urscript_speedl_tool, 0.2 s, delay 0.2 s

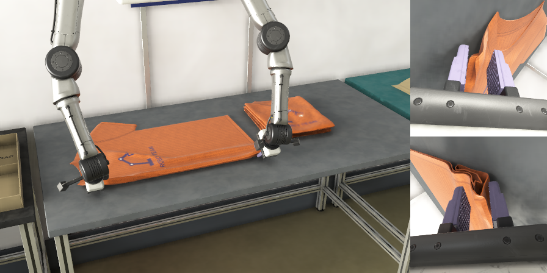R 203 890 1605, -24 71 66, 25 70 -67, 28. L -383 890 1387, -24 72 65, -25 -70 67, 28. Base. Camera 1718, 0 46 89, 100 1 0

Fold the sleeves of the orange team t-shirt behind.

speedl(in_tool([-0.001, 0.007, -0.058, 0.00, 0.00, 0.00]), a=5) # right
rq_move(179) # right
speedl(in_tool([0.001, -0.009, -0.058, 0.00, 0.00, 0.00]), a=5) # left
rq_move(180) # left
set_base([0.000, 0.000, 0.00])
